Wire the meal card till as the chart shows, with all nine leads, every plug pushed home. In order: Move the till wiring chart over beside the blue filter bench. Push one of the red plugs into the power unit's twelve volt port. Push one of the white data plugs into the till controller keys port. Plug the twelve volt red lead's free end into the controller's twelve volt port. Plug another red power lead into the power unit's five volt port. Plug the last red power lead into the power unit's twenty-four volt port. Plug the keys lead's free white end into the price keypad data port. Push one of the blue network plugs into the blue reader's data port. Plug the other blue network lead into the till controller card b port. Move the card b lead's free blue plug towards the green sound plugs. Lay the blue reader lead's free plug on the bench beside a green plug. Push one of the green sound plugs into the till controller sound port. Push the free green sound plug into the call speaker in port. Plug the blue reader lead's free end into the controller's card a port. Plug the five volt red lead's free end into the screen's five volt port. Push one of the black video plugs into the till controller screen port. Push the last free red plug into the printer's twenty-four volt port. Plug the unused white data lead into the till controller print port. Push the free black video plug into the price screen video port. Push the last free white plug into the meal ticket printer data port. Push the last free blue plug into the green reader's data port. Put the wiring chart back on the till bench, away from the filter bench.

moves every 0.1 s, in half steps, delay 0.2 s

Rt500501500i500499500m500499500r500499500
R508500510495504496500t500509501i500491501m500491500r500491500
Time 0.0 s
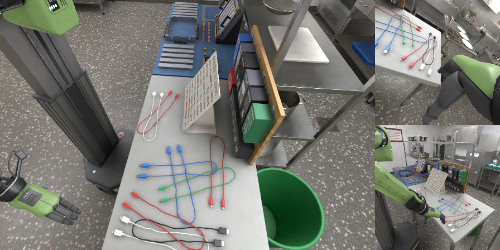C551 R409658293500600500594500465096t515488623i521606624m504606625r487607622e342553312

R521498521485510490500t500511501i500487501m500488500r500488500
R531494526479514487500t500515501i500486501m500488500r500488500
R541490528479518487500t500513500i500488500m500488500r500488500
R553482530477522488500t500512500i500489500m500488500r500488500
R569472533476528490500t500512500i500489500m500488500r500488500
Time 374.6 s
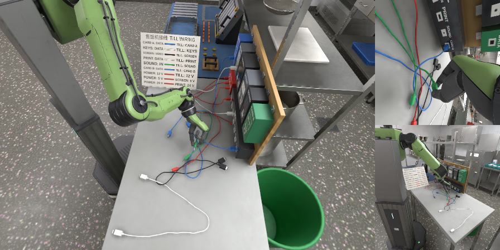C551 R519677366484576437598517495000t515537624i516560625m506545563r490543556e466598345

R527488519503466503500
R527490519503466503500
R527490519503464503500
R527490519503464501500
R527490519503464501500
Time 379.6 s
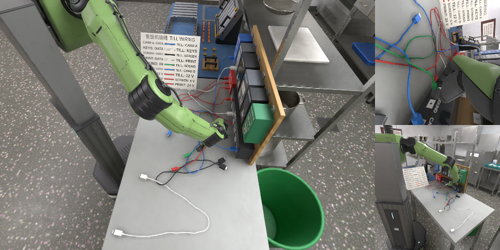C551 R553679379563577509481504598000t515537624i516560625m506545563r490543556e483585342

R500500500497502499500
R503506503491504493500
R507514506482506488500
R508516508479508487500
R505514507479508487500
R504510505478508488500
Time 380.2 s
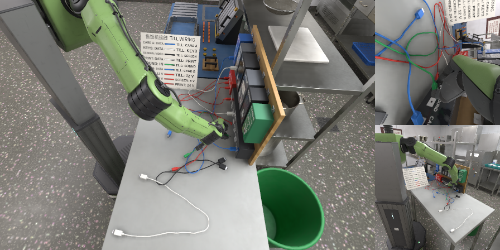C551 R554681379568573500485514598000t515537624i516560625m506545563r490543556e482586341

R501508502478506488500t500509497
R498506501476506489500
R498504501478506490500
R504504498492504492500
R511508495505502496500
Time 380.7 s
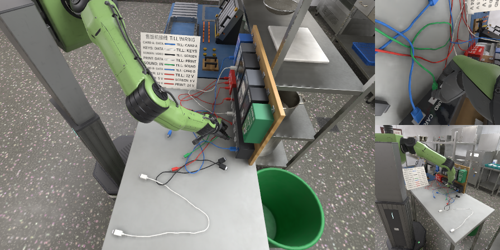C551 R555683379575563480494536593000t514537624i516560625m506545563r490543556e480589341

R511506495510500498500
R510504498509500501500
R508502499507500501500
R508500499506500500500
R508498499506500500500
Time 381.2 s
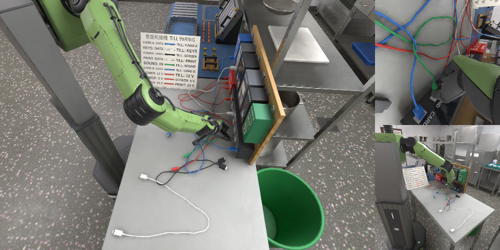C551 R558685378576562482497532595000t514537624i516560625m506545563r490543556e479592342

R506500500508500499500
R504500500
hold
hold
hold
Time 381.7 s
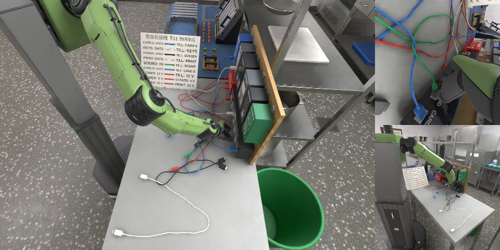C551 R559685378577563485497527596000t514537624i516560625m506545563r490543556e479594343

hold
R504502498499500498500t502511497
R506502500501502497500i501490497
R506502500501502497500t502512496i502489496
R508502499t501515495i502486495
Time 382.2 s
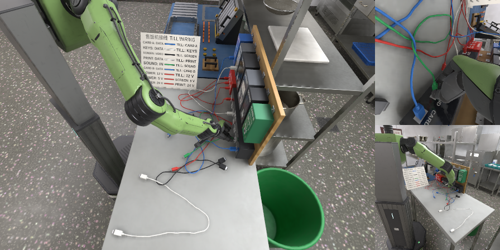C551 R560685378577562485497527596000t515537624i516560625m506545563r490543556e478594343

R507500497501500497500t502517494i503484494
R507500497501500497500t502519493i503482493
R509500496t502521492i504480492
R509500496499502498500t502523490i504477490
hold
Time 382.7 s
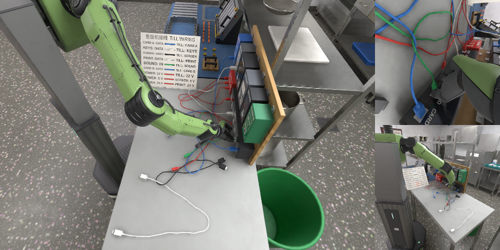C551 R561685378578561485498526596000t516538624i516559625m506545563r490543556e478596344

hold
R510502498501500497500t502525489i502474488
R512502497t503527487i503471486
R514500496499502498500t503528487
R516500496499502498500
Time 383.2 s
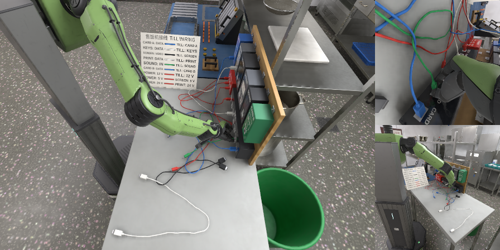C551 R562685378579560485499526597000t516539624i518560625m506545563r490543556e478597344

R515502494
R514500492498500496500t503528486
R516500491499500498500
hold
hold
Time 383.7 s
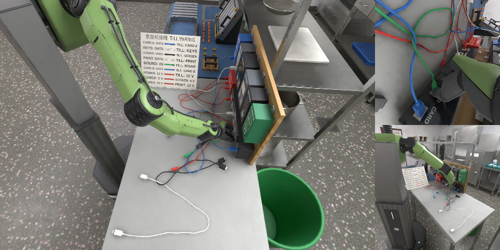C551 R562685378580558484500526597000t517540623i516560625m506545563r490543556e478598345

hold
R511502495t501514494i502484494
R508502499t500499500i500499500
Rt500499500i500501500
Rt500498500i500503500
R507502497t500496501i500504500
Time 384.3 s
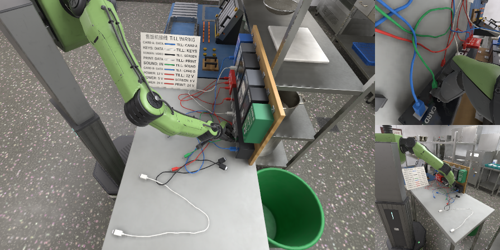C551 R563685378579559484500526597000t517539623i516561626m506545563r490543556e478598345

Rt499491501i499505500m500500502r500499502
Rt498489502m500499507r500498506
Rt496487502i498505500m500498507r500498508
Rt495487502i498506501m500498505r500498506
Rt494486502i498506501m500499504r500499504
Rt494488502i498504501m500501505r500500503
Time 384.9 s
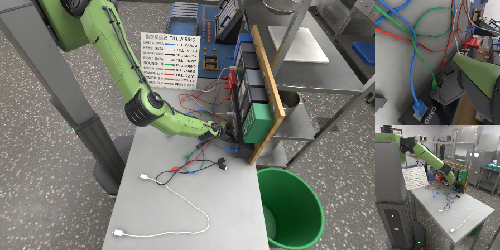C551 R563685378579559484500526597004t519535623i516565625m506543569r490541562e478598345

Rt497498501i500498500
Rt497507499i501490498m500501500r500501499
Rt499515496i503483495m500500497r500500497
R501494497499498503500i502485495
R494486500497496508500t498508498i501491497m500500497r500500497
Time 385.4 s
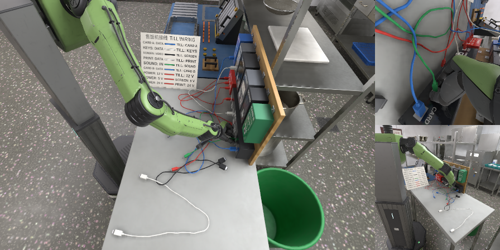C551 R563685377579559484500526597003t519535623i516562625m506544573r490541565e478598345

R483476501494496511500t497498501i499500500m500500497r500500497
R475468502490498517500t498494502i500503501
R469470504489506520500t500498500i500501500m500499500r500500501
R472480510491514519500t501496500i500504500m500500502r500500503
R482486510492520512500t500494500i499503500m500499503r500500504
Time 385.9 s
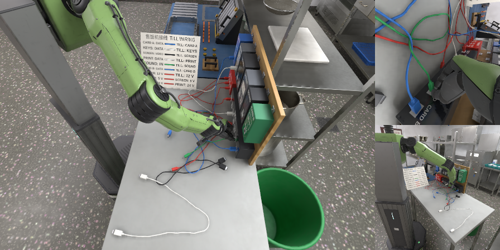C551 R559680378573566482495531595002t516536624i516562625m507544569r490540560e485583342

R490490506496526506500t499492501i499504501m500501503r500500503
R489492505498528501500m500500502r500500502
R486492504498528501500t499496501m500500502
R484492504500528500500i500501500m500500502r500500501
R485494506501530497500
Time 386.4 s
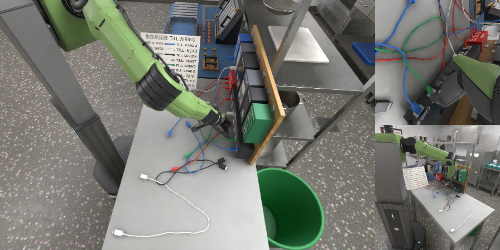C551 R554677379561570464514536592012t516528624i515566625m507543572r490540565e489577343

R486496504503530497500
R485496500503530497500
R483494496502530495500
R485496495502532495500
R487498495504532494500
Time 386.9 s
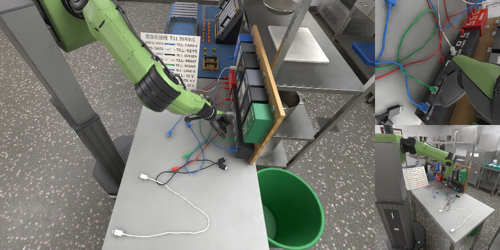C551 R550676379550570449540534585014t515526625i515567625m507543574r490540566e487579342

R487496495507534495500
R485496491505532496500
R485498491502530495500
R491500493501520497500
R497500499
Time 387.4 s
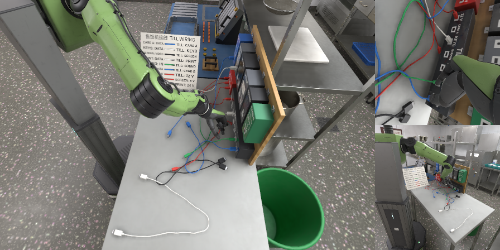C551 R545675376536570438565528570014t515526625i515567625m507543574r490540566e483585342

R500500500500500500500
hold
hold
B494500503
B481500510
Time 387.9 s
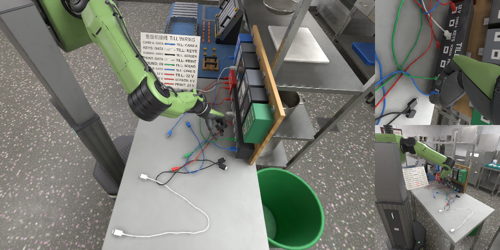C551 R545675376533570437570527566014t515526625i515567625m507543574r490540566e483586342

R497498499 B465499519
B453499526
R494496496 B446499528
B445499529
B448499529
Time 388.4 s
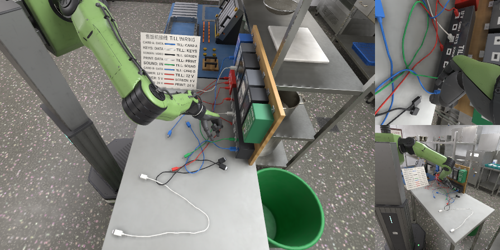C551 R538675374536570438566527570014t515526625i515567625m507543574r490540566e478586336

B457499525
B469499517
B485500508
B497500505
B501500510
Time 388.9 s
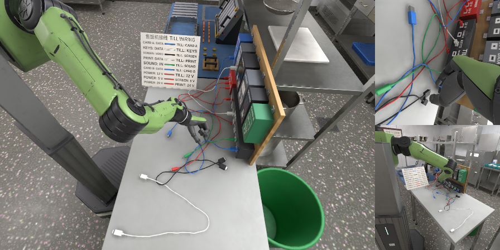C551 R525675367543570443559526576014t515526625i515567625m507543574r490540566e469586324

B501500513
R498500499
hold
hold
hold
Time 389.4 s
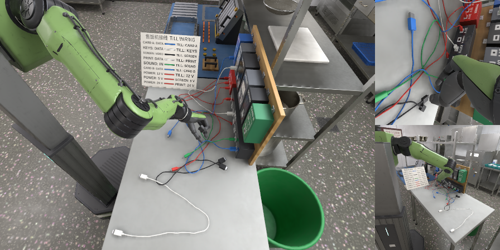C551 R526675372544570444557527578014t515526625i515567625m507543574r490540566e471586327

hold
hold
hold
R498500498500502500500
R496502493502516498500
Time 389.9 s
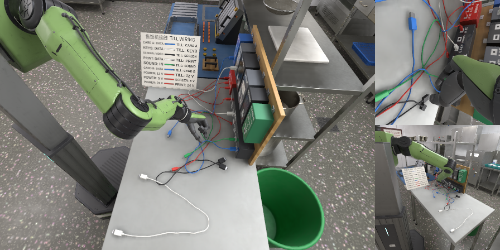C551 R526675372544570444557527578014t515526625i515567625m507543574r490540566e471586327

R495504489505530495500
R495504485507540494500
R494502483506546492500
R494502483504550491500
R494502483504550491500
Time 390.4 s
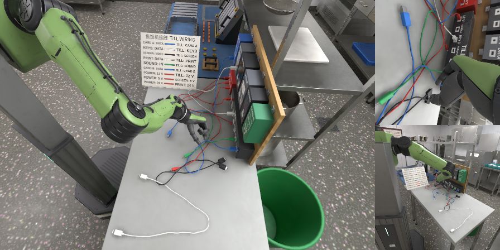C551 R524676369532571437575522562014t515526625i515567625m507543574r490540566e466595328

R492502483502550491500
R492500483500550492500
R493500485500550492500
R495502485498552492500
R495504485496552493500
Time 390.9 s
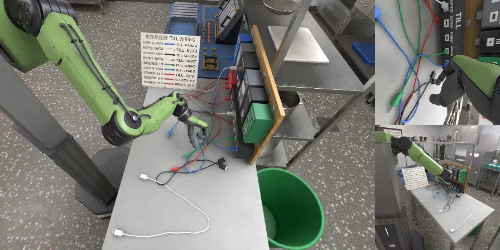C551 R521677364508571430596514525014t515526625i515567625m507543574r490540566e463605333

R495504485496550493500
R492506483496550493500
R492508481494550493500
R490510482493550495500
R488510482491550496500
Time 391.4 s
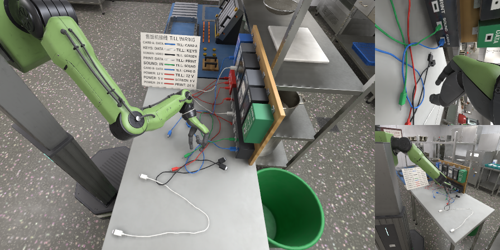C551 R518679360476570433596507472014t515526625i515567625m507543574r490540566e463616346

R486514483491548496500
R486522483491544498500
R485532487494538499500
R488536490498530498500
R493524495500516498500
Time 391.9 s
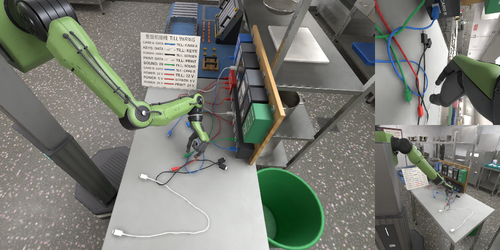C551 R514683356452567444576501435014t515526625i515567625m507543574r490540566e465620357

hold
hold
R498500500500500500500
hold
R501500506500502500500t500503500i500497500
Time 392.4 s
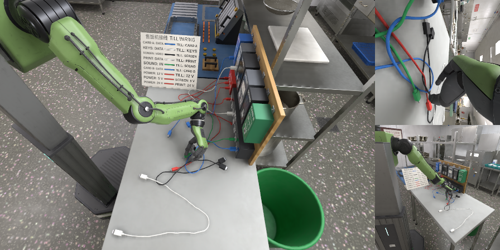C551 R512688355444567450566499425014t515526625i515567625m507543574r490540566e466621363

R501506531503514495500t501509498i501493498m500500499r500500499
R500516553506524490500t500502500i500497500m499500500r500500501
R495520540506516492500t500509498i501492498m500500499r500500499
R489520513t499497501i499502501m500500501r500500501
R489518496
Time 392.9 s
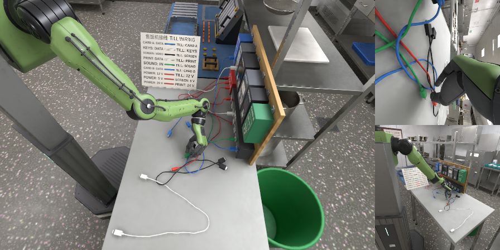C551 R512690363442570459557499418007t516531624i516563625m506543573r490540566e467622371

R493514495502500498500i499504501
R495510503t500498500
R494506510
R494504510502500500500
R495506507
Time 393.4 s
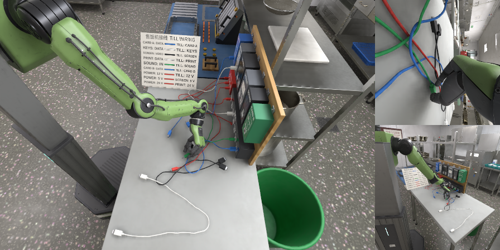C551 R510694363443572460557500418009t515529624i515564625m507543574r490540566e466624371

R497508505
R497506505502500500500
R498504502
hold
hold
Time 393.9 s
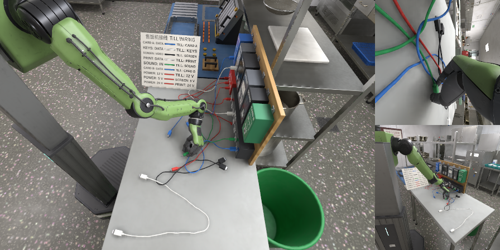C551 R509696365443572461557501418010t515529624i515565625m507543574r490540566e465624372

R502502500499506504500t500505500i500495500
R502502500499508506500
R500502500499506504500i501495500
Rt500504500i501493499
Rt500504500i501493499
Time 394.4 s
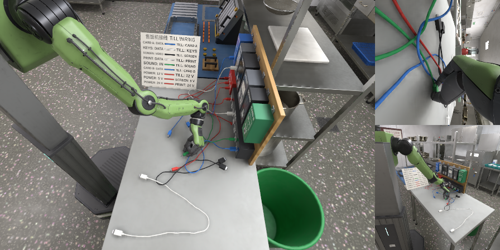C551 R509696365439570463553501415004t515534624i515562626m507543574r490540566e467623375

Rt500504500i501494500
Rt501503499i501496499r500500499
Rt501508497i502490496m500500497r500500497
Rt502514494i503484493
R500498500500500502500t502518493i504481492m500500497r500500497
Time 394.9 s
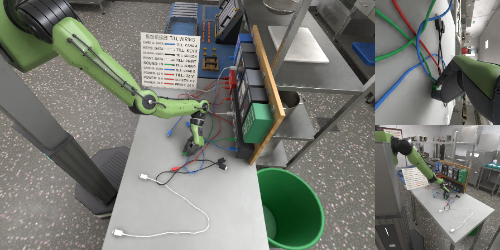C551 R509696365439570463553501415001t515535625i516559626m507543574r490540566e467623375

R500490502498500502500t502518493m500500497r500500497
R500478502497500503500t501515495i502484494m500500497r500500497
R500470500495498505500t502509497i499490496m500500497r500500497
R502472500496500511500t503507498i499492497m500500497r500500497
R502478500497504515500i500492497m500500497
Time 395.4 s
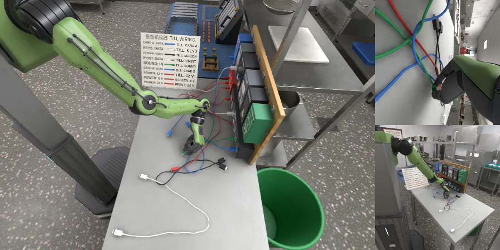C551 R509691365438568461554501416000t514536624i517558625m507543569r490540560e467623374

R504482501500504518500m500500497r500501497
R502482500500504518500m500500497
R500488500501502512500
Ri501492498m500501498r500501499
R500500498500500500500
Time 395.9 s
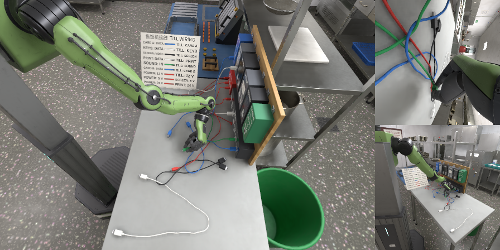C551 R509686365427558463550508414000t515535624i516558625m507544564r490541557e472620378

hold
hold
R512486506503496505500
R520474508507490511500
R525474511510478508500
